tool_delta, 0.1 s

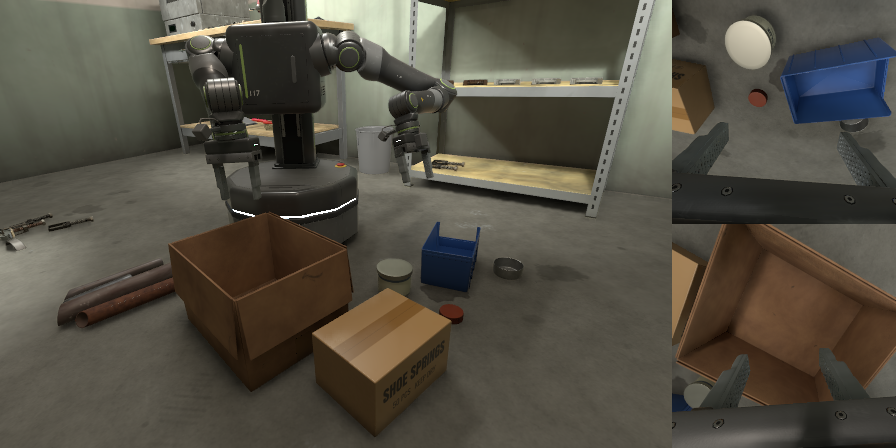R -224 245 763, 5 99 -9, -96 7 25, 70. L 226 290 1003, 18 92 -34, 71 12 69, 110. Camera 616, -2 39 92, 100 4 0

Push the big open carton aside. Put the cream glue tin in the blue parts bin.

R498541514502506515486 L523481539503504513500
